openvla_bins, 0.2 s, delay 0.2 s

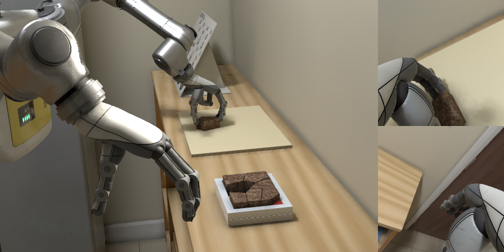R -59 104 810, 6 95 30, 99 -1 -15, 104, tips 9 -10 133, 25 112 135, 7 113 135, -11 113 131. L 58 -24 1855, 6 95 30, -90 18 -40, 59, tips 12 -13 134, 26 -87 135, 7 -88 135, -11 -44 66. Base. Camera 1427, -6 -95 -30

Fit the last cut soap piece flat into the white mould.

128 128 128 128 128 128 255 128 128 128 128 128 128 128 128 128 128 128 128 128 114 123 129 128 129 108 128 128 128 128 128 128 128 128 128 128 127 126 128 128 128
